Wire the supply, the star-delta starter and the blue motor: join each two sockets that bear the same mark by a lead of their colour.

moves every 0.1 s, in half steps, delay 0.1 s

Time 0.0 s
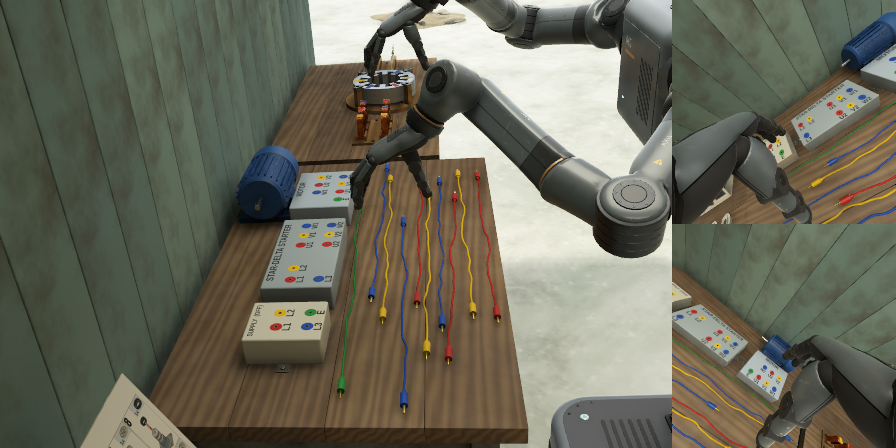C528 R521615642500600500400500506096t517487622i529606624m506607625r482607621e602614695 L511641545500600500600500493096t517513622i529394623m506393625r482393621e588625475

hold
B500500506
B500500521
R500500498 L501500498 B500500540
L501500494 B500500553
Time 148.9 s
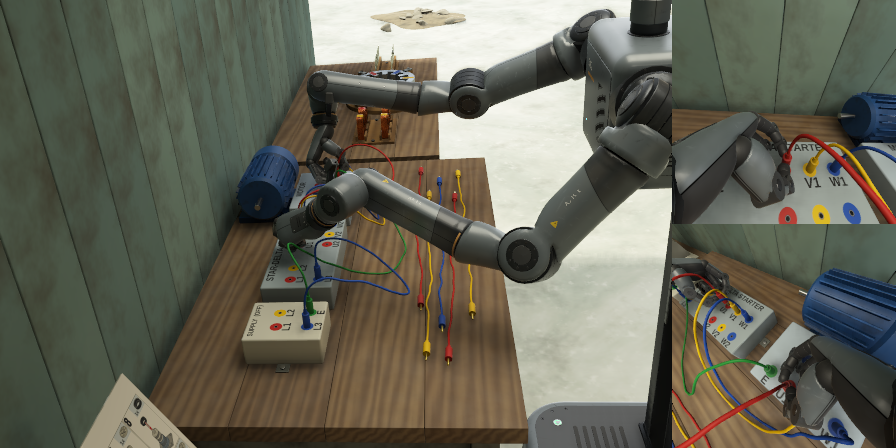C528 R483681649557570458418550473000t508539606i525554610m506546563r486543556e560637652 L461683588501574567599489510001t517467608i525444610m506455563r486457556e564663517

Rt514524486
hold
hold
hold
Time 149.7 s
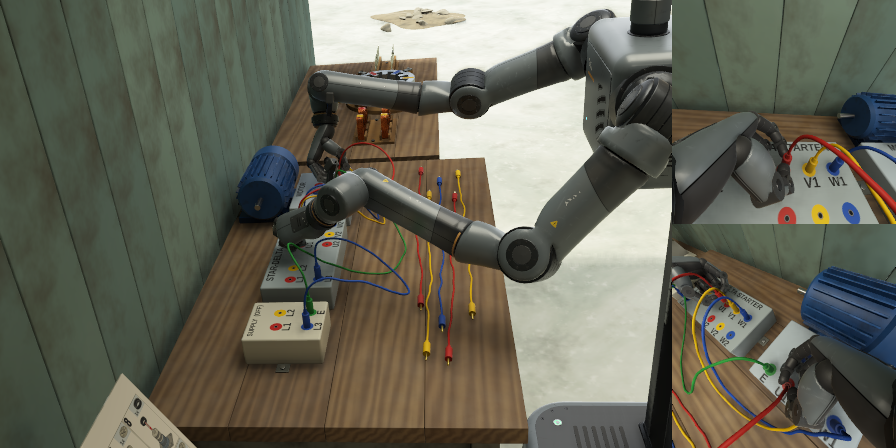C528 R484681649557571458418551474000t506540606i524551609m506546563r486543556e561637652 L461683588501574567599489510001t517467608i525444610m506455563r486457556e564663517

hold
R494502493 L498504500
R493504489 L498508500
R494506491 L500512500
R494508493 L500514500
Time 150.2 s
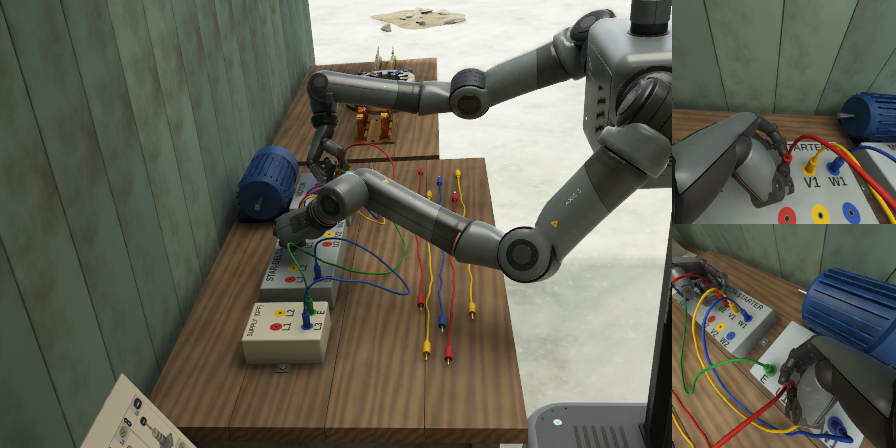C528 R484681649557571458418551474000t505539606i524551609m506546563r486543556e560637652 L461683589501574567599489510001t517467608i525444610m506455563r486457556e564663517

Rt516525485i499480483 L498516500t503484492i499515490
R495510495 L498518499t504482490i499517488
R495510495498498500500 Lt504480489i498519487
Lt505478487i498521485
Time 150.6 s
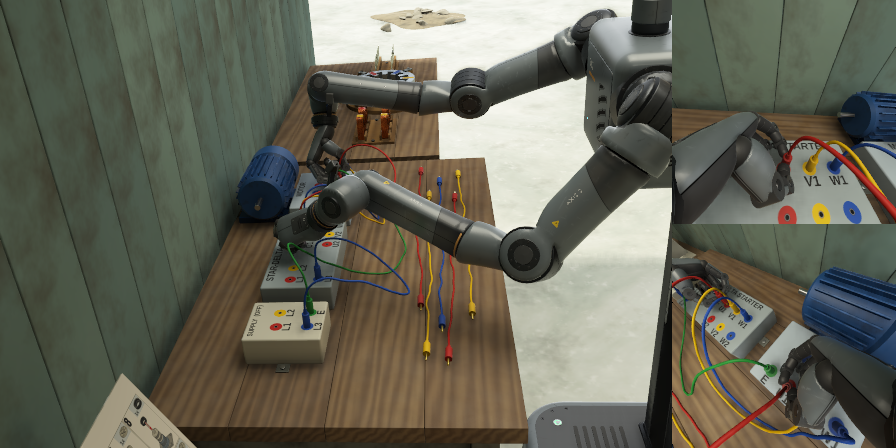C528 R484682649557571458418551474000t505539606i524550609m506546563r486543556e560637651 L462684588501574567599490510001t517467608i525444609m506455563r486457556e565663517

R495508495 L498510500t505476485i498522482
Lt506475485
hold
Li498523482
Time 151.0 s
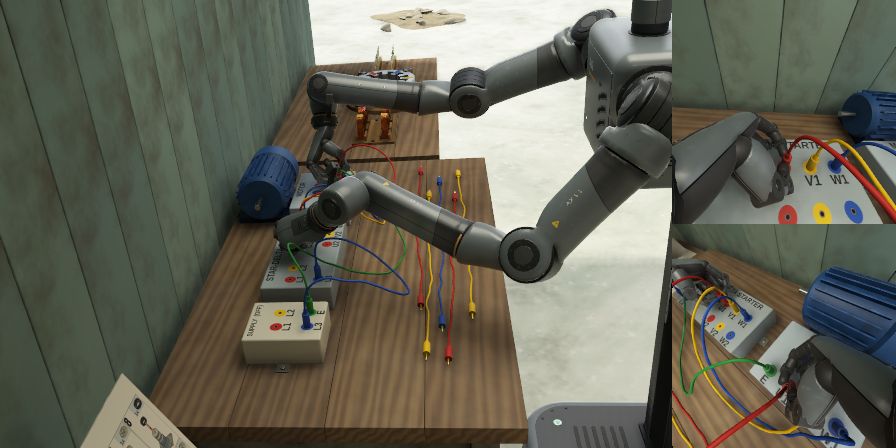C528 R483682649557571458418551474000t505539606i524550609m506546563r486543556e560636651 L462684588501574567599490510000t516466608i525444610m506455563r486457556e565663517

hold
R497506497t515524486i499482484m500499501r500499501 L498508500t503486493i499514491
R498504500t511514493i499492492m500499505r500498504 L498504500t500499499i500502499
R498498500494500508500t511500499i500505498m500498508r500500506 L499498502t500501500i500499500
R499492502485500524500t510493501i501511500m500498509r500498508 L500490502497500497500t500502500i500498500
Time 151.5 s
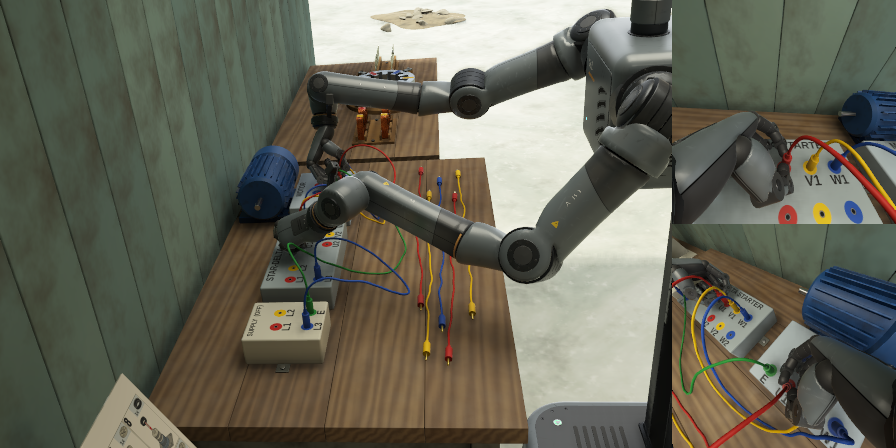C528 R483682649556571458417550474000t506539606i524552609m506544566r487542559e560637651 L461684588501574567599489510001t516467608i525444610m506455563r486457556e565663517

R499486506478502538500t510492501i501509500m500500507r500498507 L500480502495500497500t500503500i500497500
R503482514472504548500t508493501i501506500r500499504 L501474504495502497500t500503500i500497500
R507484511477502540500t504497500i500502500m500501502r500500502 L501480506495502497500t500503500i500497500
R503492505489502521500t501500500 L500490502t500501500i500497500m500501503r500501503
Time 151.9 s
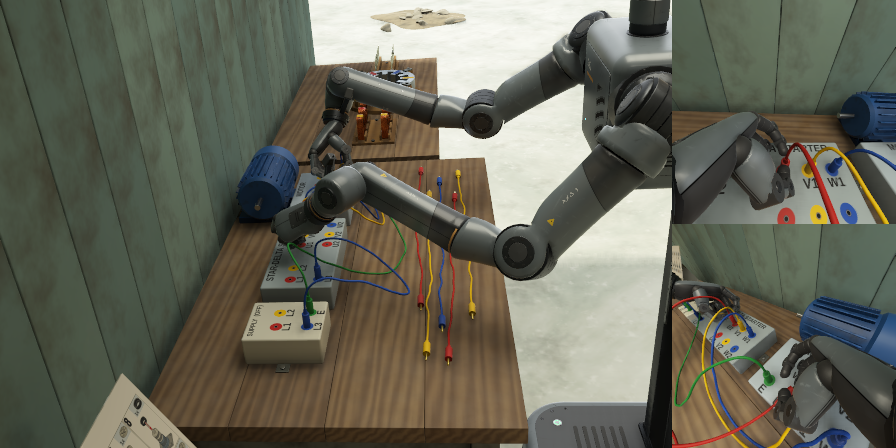C528 R483679650534577446407520469007t518531608i525563609m506544574r487540566e569650653 L462680589503576565599487510005t516470608i525441610m506455563r486457556e563662518

Ri500498500 Lt501499500i500498499m500500506r500501505
Rt499501500 L499502496i500499499m500499507r500500506
R499500496 Lm500500506r500501506
Lm500500505r500501505
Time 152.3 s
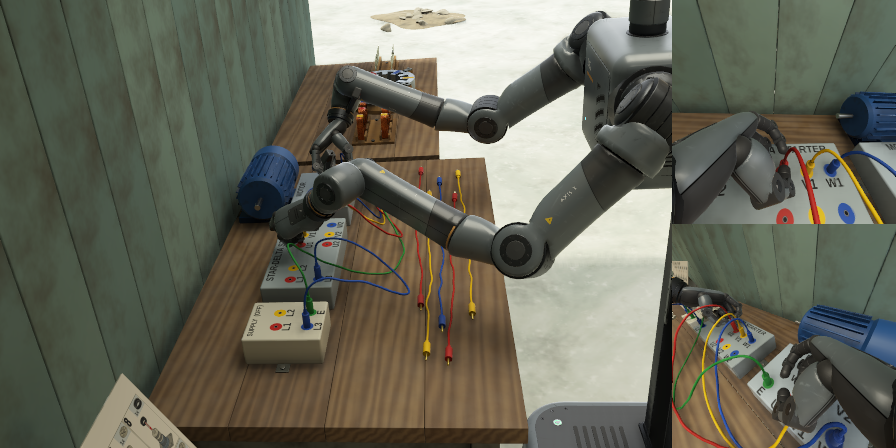C528 R482679650529577443406514469005t518531607i525561609m506544575r487540567e572653653 L461680589504577564599487510006t517470608i525438609m506455569r487458562e562661518

Lt500499500m500501504r500502504
R502500500500498500500 L500500498r500501502
Lm500500502
Lm500500501
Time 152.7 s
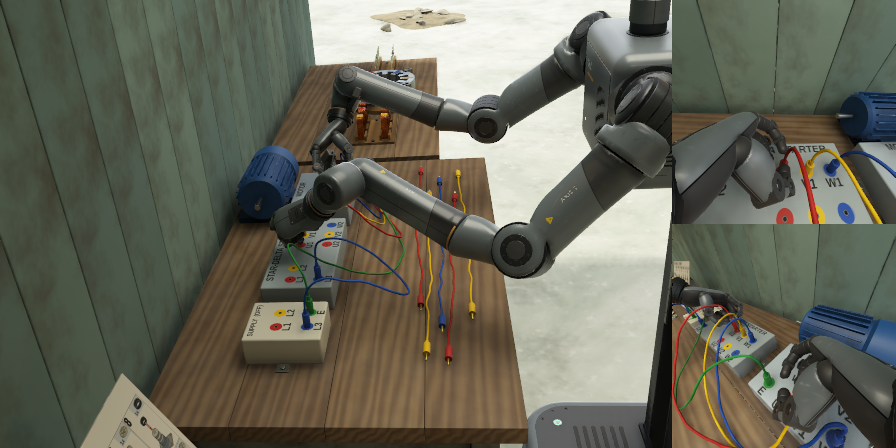C528 R483678650530577443406514469005t517531607i525561609m506544575r487540567e572653653 L462680589504577564599487510005t517469608i525438609m506456574r487460566e562661518

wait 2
L502502500t500495500i499505500
hold
Li499505500
L500500500t500497500i499505500
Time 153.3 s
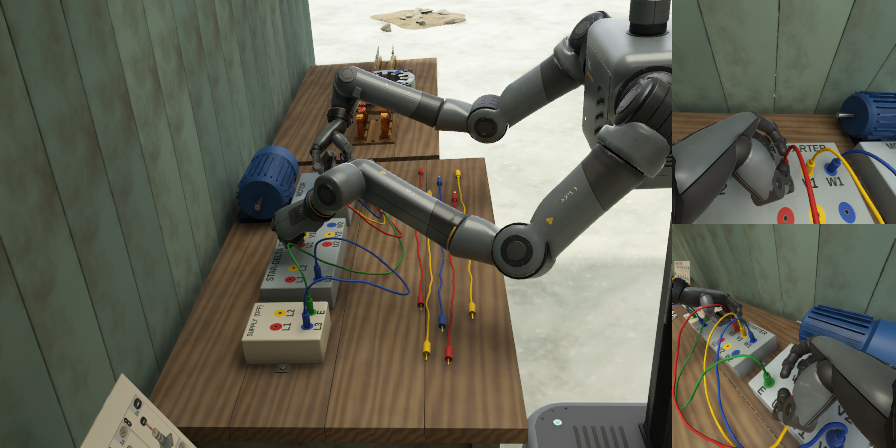C528 R483678650530577443406514469005t517531607i525561609m506544575r487540567e571653653 L462680589504577564599487510000t517465608i525442609m506456575r487460566e562661518

Lt502491495i499510494m500500499r500500499
Lt504480488i499519486m500500497r500500497
Lt506472479i498525477
L500504500m500500497r500500497
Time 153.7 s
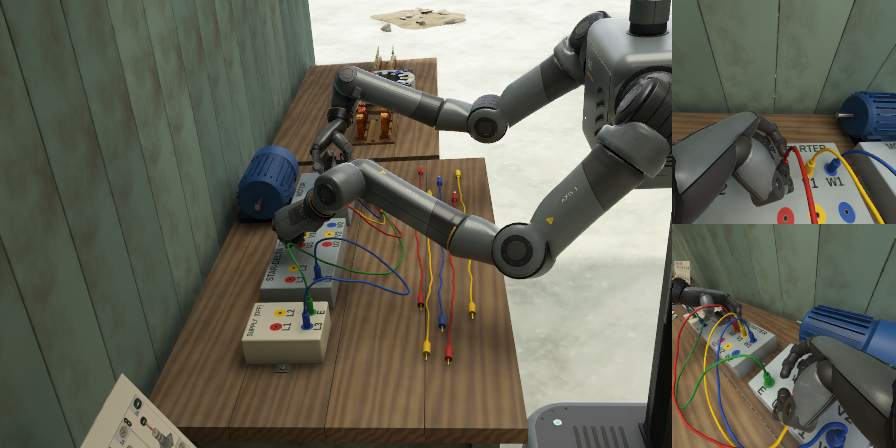C528 R483678650530577443406514469005t517531607i525561609m506544575r487540567e571653653 L462680589504577564599487510000t516465608i525443610m506456573r487460564e562661518

L500516500t507471480i498527477m500500497r500500497
L498530500i498527476m500500497
L500538498500498498500m500500497r500500497
L491538486t509475485i499518484m500500497r500500497
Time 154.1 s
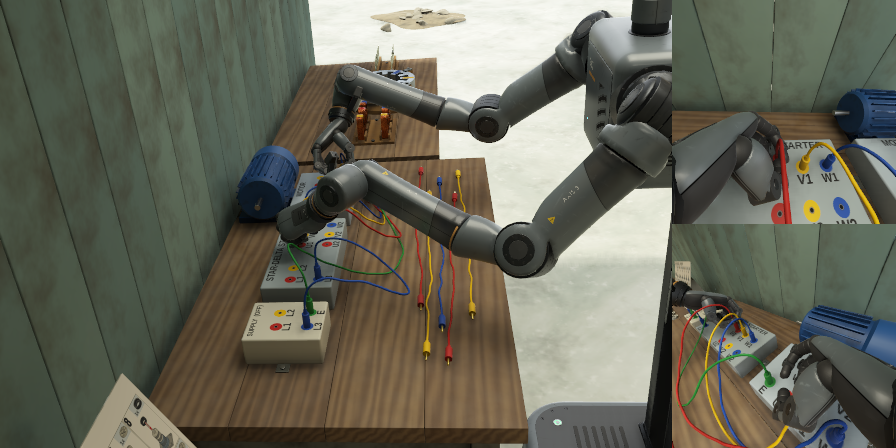C528 R484678650530577443406513469005t517531607i525561609m506544575r487540567e572653653 L463682591504577564599487509000t513458603i524455603m506456569r487460561e563662519

R490506494 L486536483t509476488i499516489m500500497
Li499514492m500500497r500499498
Lt510475485i499512491m500500497
R491504496 L487530480t511473482i499512489r500499499
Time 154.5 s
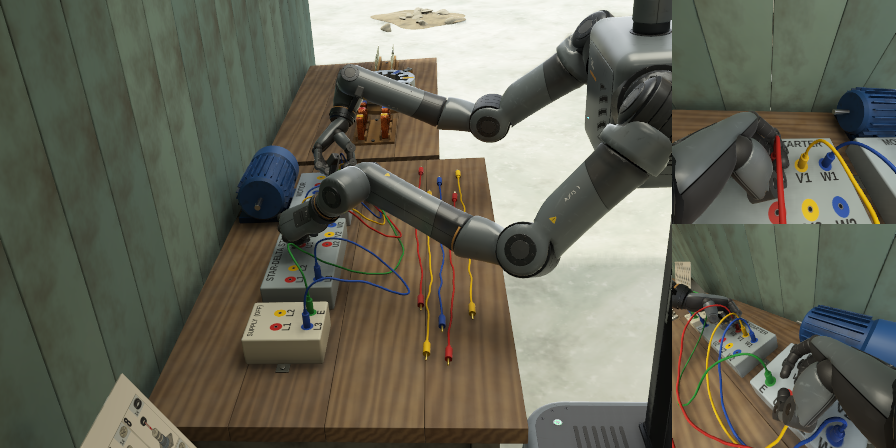C528 R484678650529577443406513469005t517531607i525561609m506544575r487540567e572653653 L463682591503577564599488510000t512458606i523461602m506456566r487459558e563662519

Lm500499498r500499499
L488526482t511475483i500511490m500499499
R491506498 L494512491t508486491i500500498m500500503r500500503
L498502499t505502499i501485505m500500507r500500506
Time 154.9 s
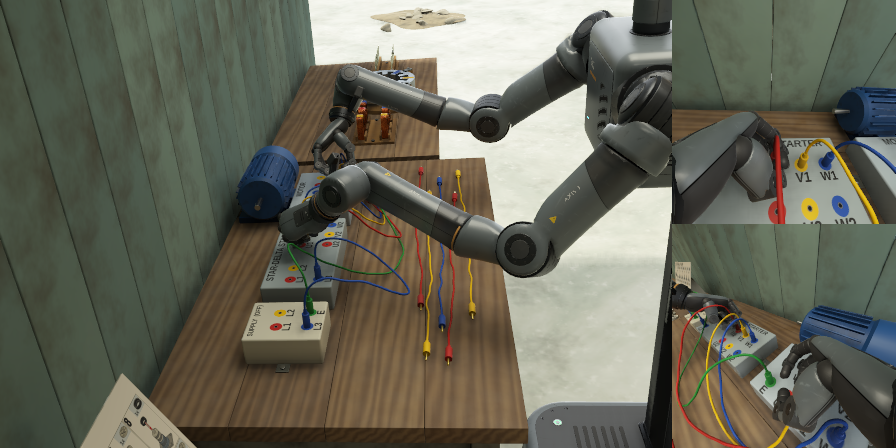C528 R484678650530577443406513469005t517531607i525561609m506544575r487540567e572653653 L464682591503577564599488510000t512457606i523461602m506455563r487458557e563662519

L496502499t503512502i502478507m500501510r500500507
R500498500 L495500495502500500500i502477508m500501508r500500506
R502498501 L493498489i502479508r500501504
R501500504 L493500489t503504501i501487504m500500502
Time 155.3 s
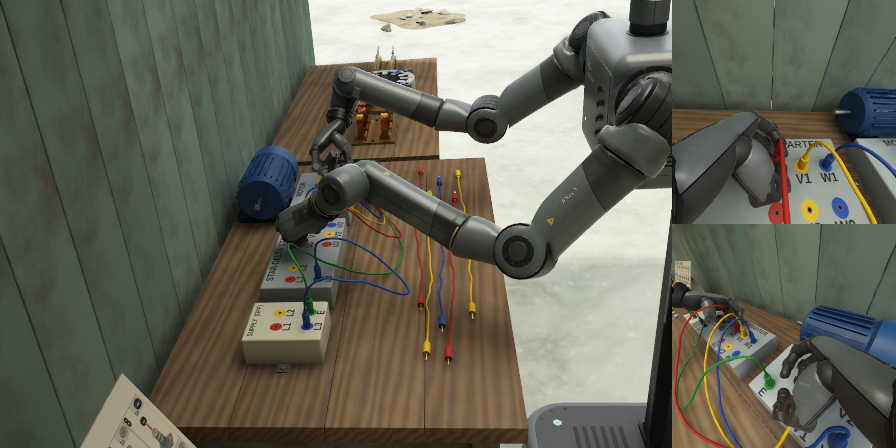C528 R482678649530577443406514468005t517531607i525561609m506544575r487540567e571653653 L463682591504577564599487511001t515466607i525440608m506457574r487459565e564662519

L492496492i500496501
R500500502 L494494491t502501500i500503500
R502500501 Li500506499
hold
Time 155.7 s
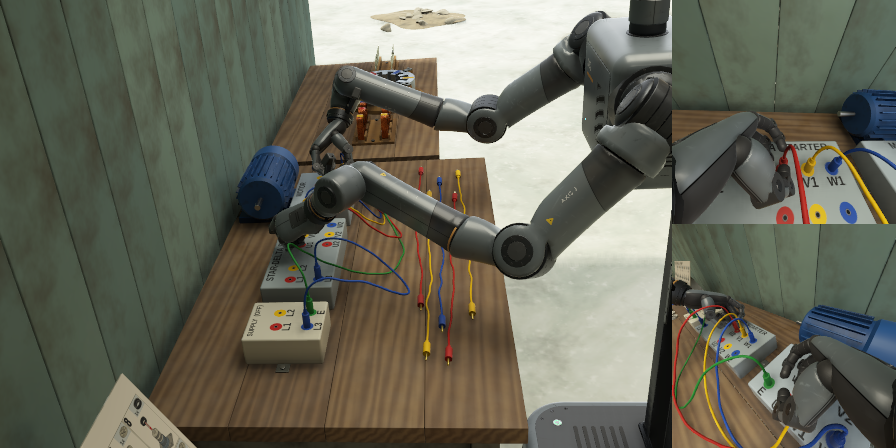C528 R483678650530577443406514468005t517531607i525561609m506544575r487540567e571653653 L462682589504577564599486511006t517469608i526435610m506456575r487459566e563662518

L500500500
R500500498
L500500498
R499500496
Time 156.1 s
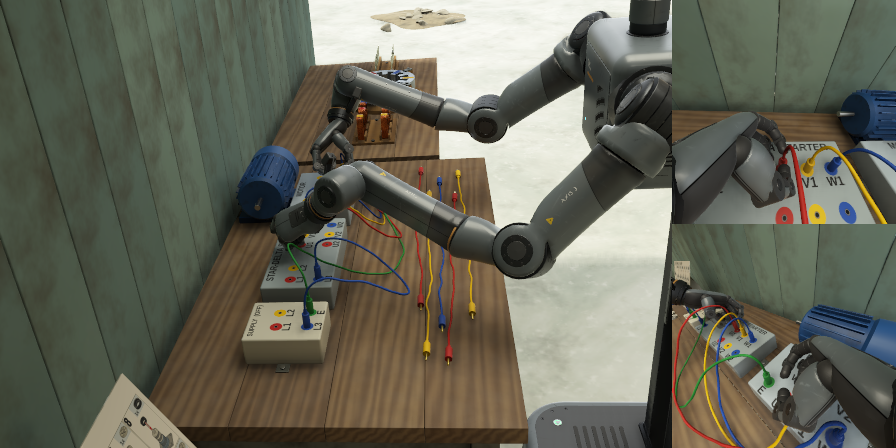C528 R483678650530577443406514469005t517531607i525561609m506544575r487540567e572653653 L462682589504577564599486510005t517469608i525439609m506456575r487459566e563662518

L501500496
hold
hold
hold
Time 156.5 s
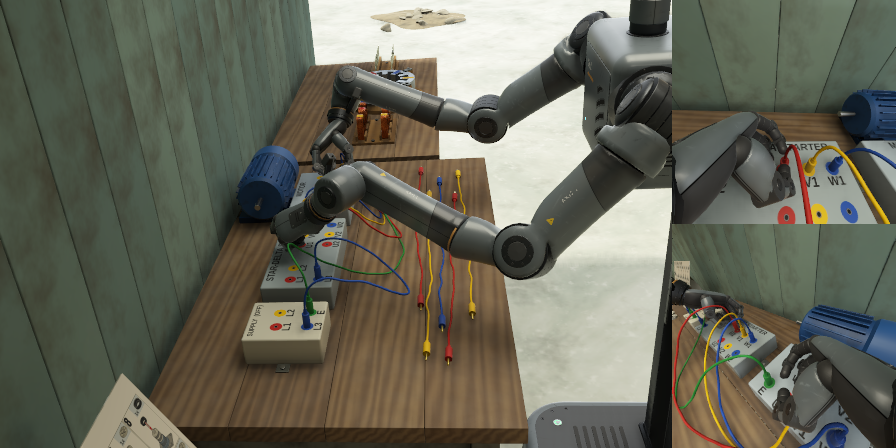C528 R483678650530577443406514469005t517531607i525561609m506544575r487540567e572653653 L462682589504577564599486510005t517469608i525439609m506456575r487459566e563662518

L500496500t500498500i499505500
L500494500t500497500
Li499505500
Lt500497500i499506500
Lt500497500i500501500
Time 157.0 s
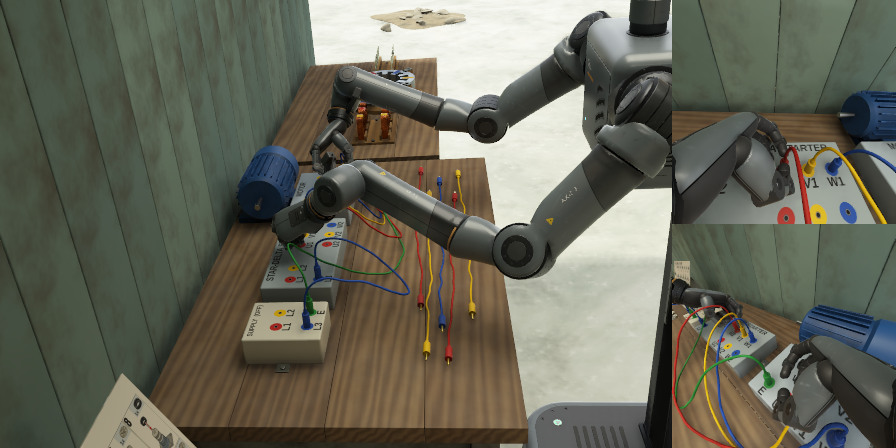C528 R483678650530577443406514469005t517531607i525561609m506544575r487540567e571653653 L462681589504577564599486510000t517467608i525443609m506456575r487459566e563661518

Lt501496497i500505496
Lt503484490i499515488m500500497r500500498
L500504500t505476484i498524480r500500497
L500512500t505473482i498525478m500500497
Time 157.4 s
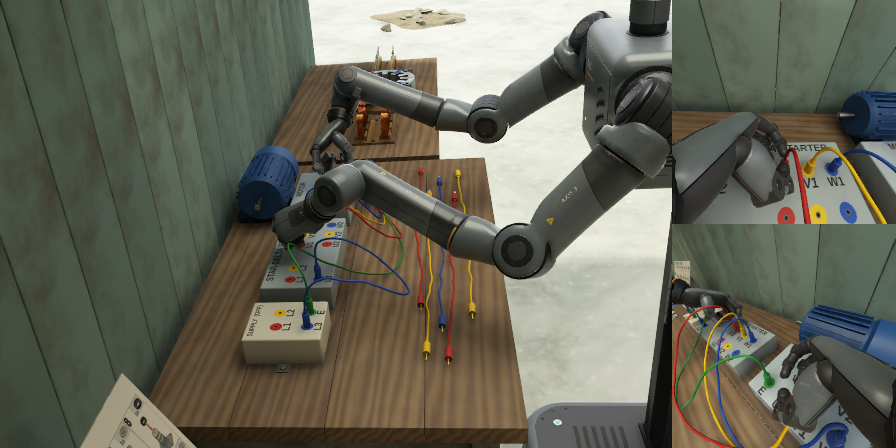C528 R483678650530577443406514469005t517531607i525561609m506544575r487540567e571653653 L462681589504577564599486510000t517466608i525444610m506456574r487459566e563661518

R500500500 L500526500t506472481i498527477m500500497r500500497
L500536498m500500497r500500497
L501542496t508473483m500500497
L499538496t508474483m500500497r500500497
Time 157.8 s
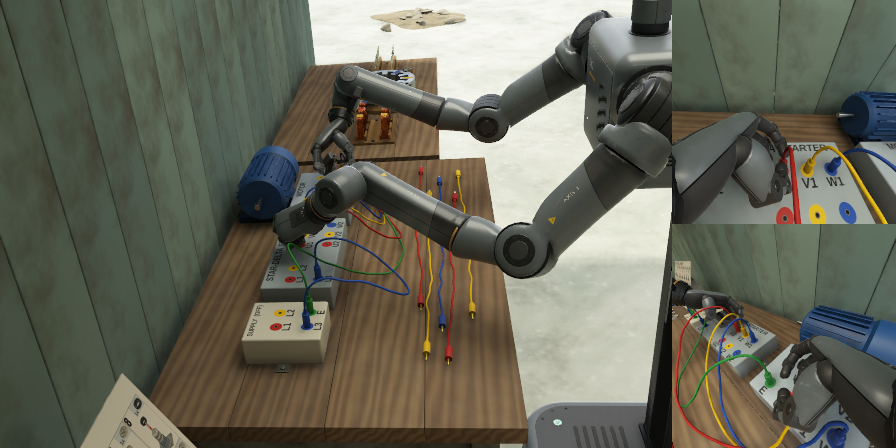C528 R483678650530577443406513469005t517531607i525561609m506544575r487540567e571653653 L462682589503576565599488510000t514465606i525443610m506456570r487459562e563662518

Lt508475485i498523480m500500497
Li498520484m500500497r500499497
R493504496 L492530485
Lm500500497r500499498
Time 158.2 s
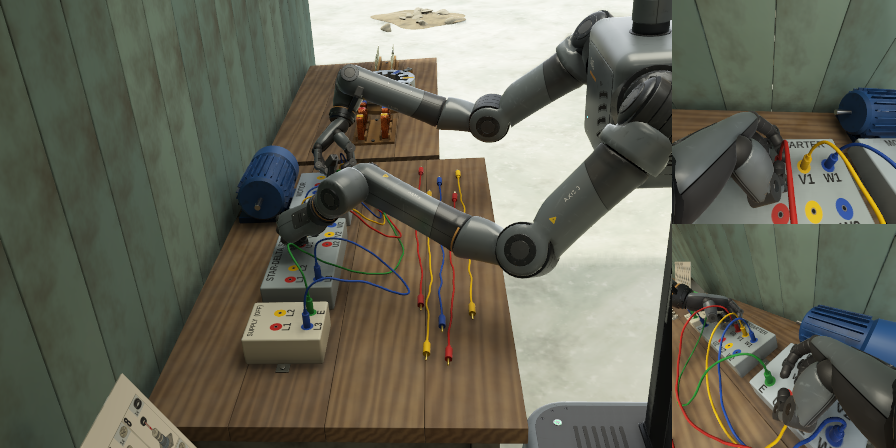C528 R484678650530577443406513469005t517531607i525561609m506544575r487540567e572653653 L463683590503576565599488510000t513462604i524452606m506456566r487459559e563662519

R493504497 L495526487t509476487i499518484m500500498
L497514495t506484493i499510492m500500502r500500502
L498504499t505498500i501496500m500501507r500502506
L498502499t504507503i501487503m500502508r500501508
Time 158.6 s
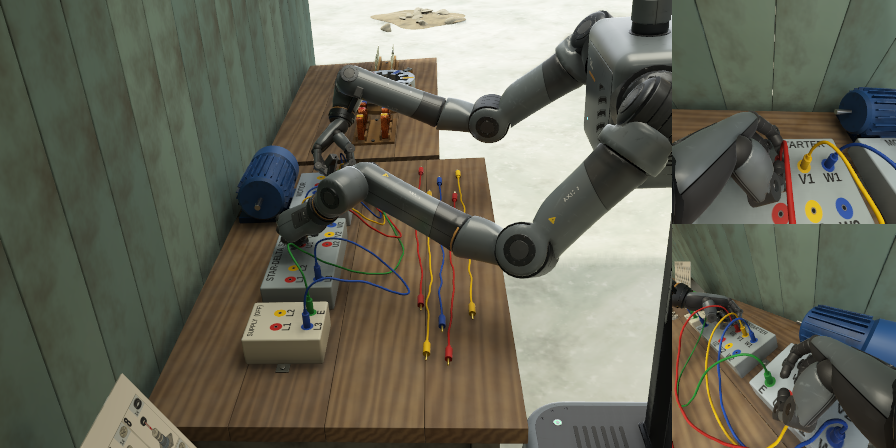C528 R483678650530577443406513469005t517531607i525561609m506544575r487540567e572653653 L463683590504577564599487510000t513461604i524452606m506456564r487458557e563662519

R498500500 L498502499t504508503i501486502m500500507r500501507
L498500492t502509503i501487502m500499505
L498494490t500503501
R502500501 L496492493i500500501
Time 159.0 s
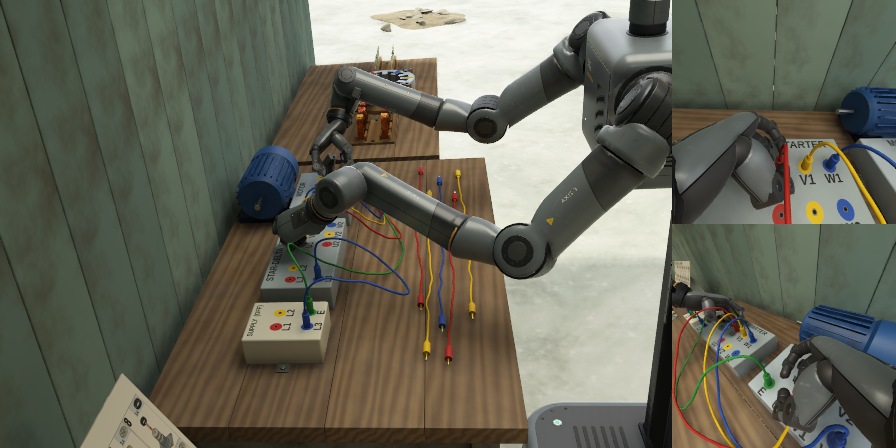C528 R482679649530577443406514468005t517531607i525561609m506544575r487540567e571653653 L462683590504577564598486510005t518469608i525438609m506457574r487460566e563662519

L497494495i500503500
R501500504 L498498499
hold
hold
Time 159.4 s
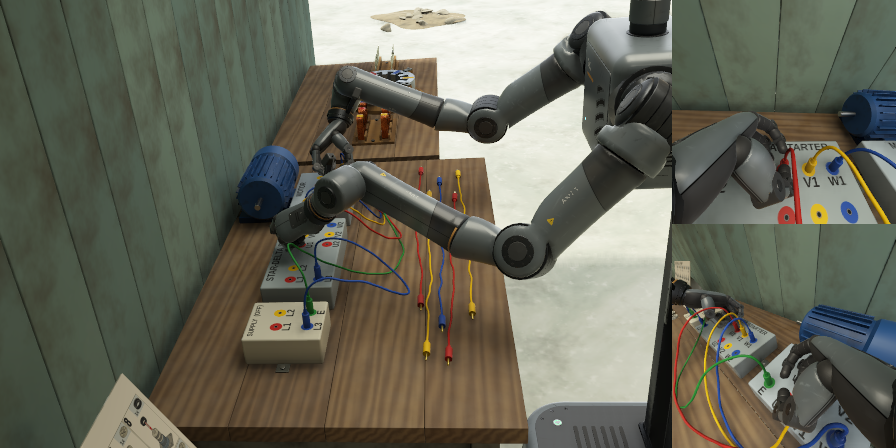C528 R483679650530577443406514468005t517531607i525561609m506544575r487540567e571653653 L462682589504577564599486510005t517469608i525438609m506456575r487460566e563662518

R500500498
R499500496t500496500i501504500 L501500498
R500500498
R502500501t500497500 L500500498
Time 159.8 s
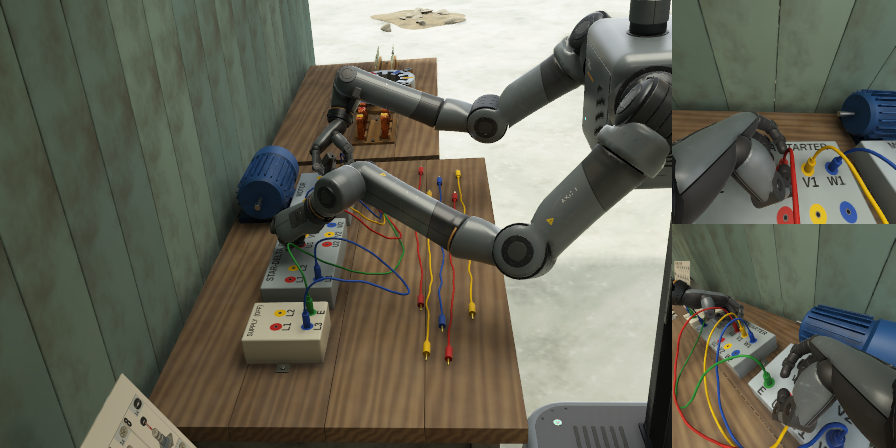C528 R483678650530577443406514469008t517530607i525563609m506544575r487540567e571653653 L462682589504577564599486510005t517469608i525438609m506456575r487460566e563662519

R502498501
R500480502
R500430502
R506392509
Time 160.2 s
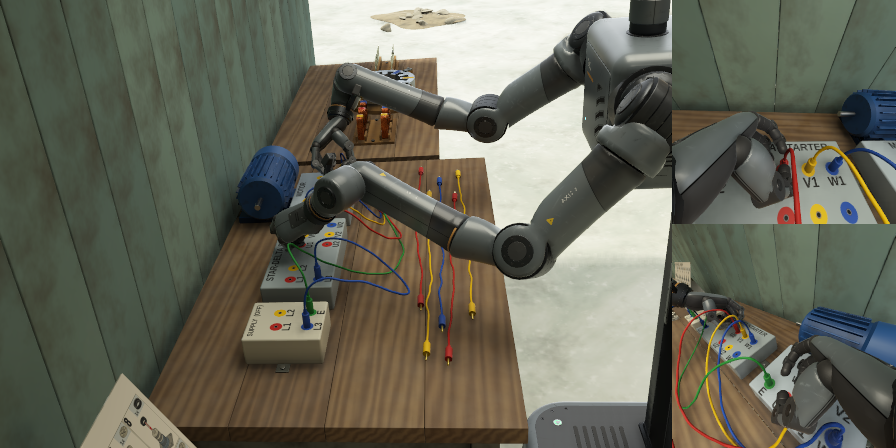C528 R483675650530577443406514469011t517528607i526565609m506544575r487540567e571653653 L462682589504577564599486510005t517469608i525438609m506456575r487460566e563662518

R517396527
R527424547
R533460560e514490544
R533484562e528496557
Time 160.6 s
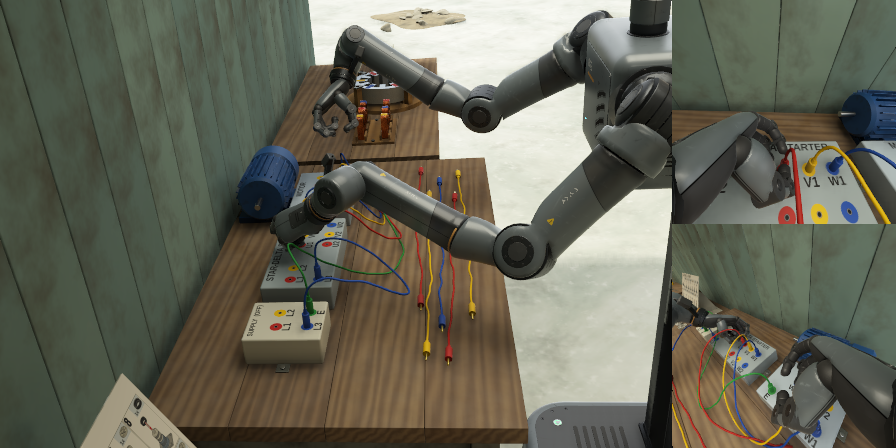C528 R487655657530577444406513469011t517528607i526565609m506544575r487540567e569648657 L462682588504577564599486510005t517469608i525438609m506456575r487460566e563662518

R528496549e528496549
R517498529e520496532
Re510498516
hold
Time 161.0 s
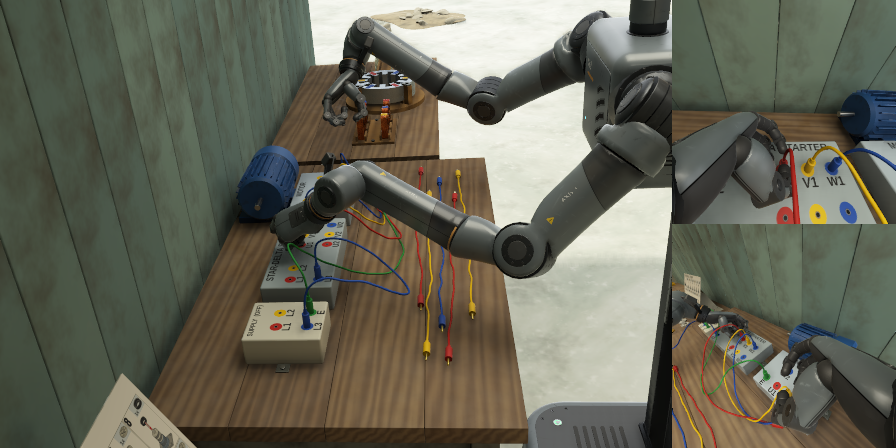C528 R492654667530577443406514469011t517528607i526565609m506544575r487540567e575647667 L462682589504577564599487510005t517469608i525438609m506456575r487460566e563662518

hold
hold
hold
Rt500501500i500499500
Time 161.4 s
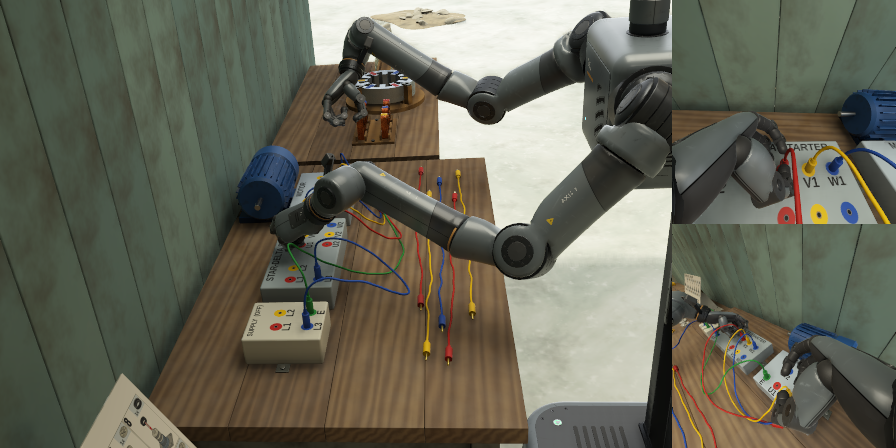C528 R492654666530577443406514469011t517528607i526565609m506544575r487540567e575647668 L462682589504577564599486510005t517469608i525438609m506456575r487460566e563662518

R500500500
Rt501508497i500493497m500500498r500500498e506500509
Rt500503500i500497500m500500501r500499500
Rt501507498i500494498m500500499r500500499
Rt499496502i500501502m500500501r500500501
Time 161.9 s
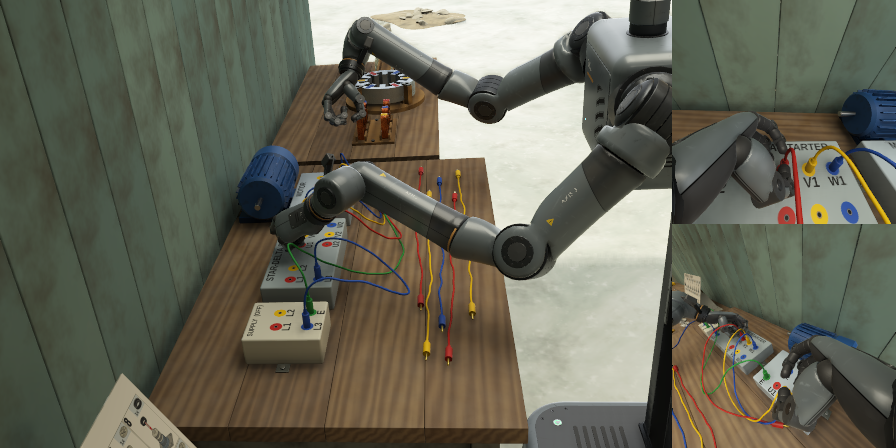C528 R492654666530577443406514469003t518533606i525560607m506544574r487540566e575647669 L462682589504577564599486510005t517469608i525438609m506456575r487460566e563662518

Rt500499500i500498500
R504500499502502501500t499497501i500503501
R510498498505504503500e519512510
R519498495512506506500i500502501e533520519
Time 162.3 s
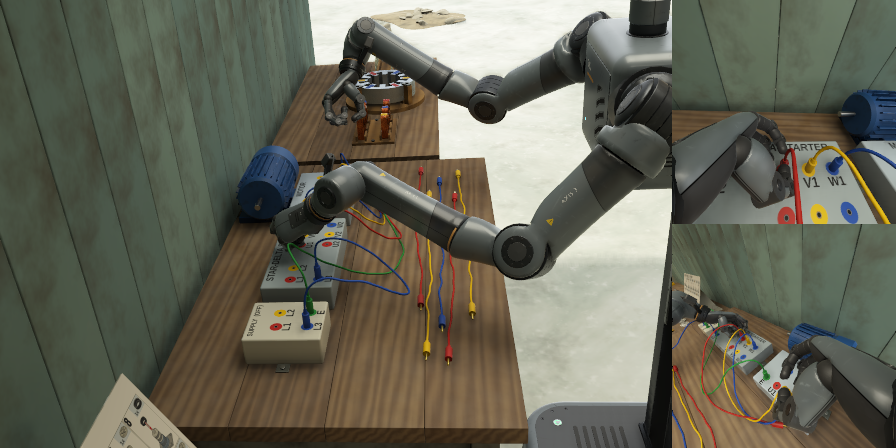C528 R492654666529578444406513470005t517531607i525560608m506544575r487540567e577649670 L461682589504577564599486510005t517469608i525438609m506456575r487460566e563662518

R529498491518506508500e547528524
R540498476521508510500e554536518
R549498462521508510500
R551496447520508508500
